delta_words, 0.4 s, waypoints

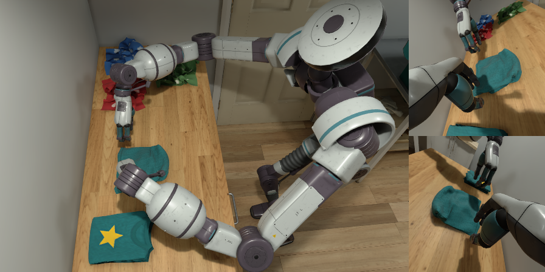R -263 1114 871, 1 100 -1, -11 -1 -99, 36, tips 21 29 153, 30 86 155, 6 87 155. L -213 1108 620, 0 100 1, 50 1 -87, 36, tips 21 -30 153, 30 -86 154, 6 -86 154. Base. Camera 2019, 4 79 61, 100 -5 0

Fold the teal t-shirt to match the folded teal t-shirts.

R left 11 up 1 away 2 ccw 3 close 1t500500500i500500500m500500500 L left 10 near 6 cw 3 close 1t500500500i500500500m500500500 B499500500
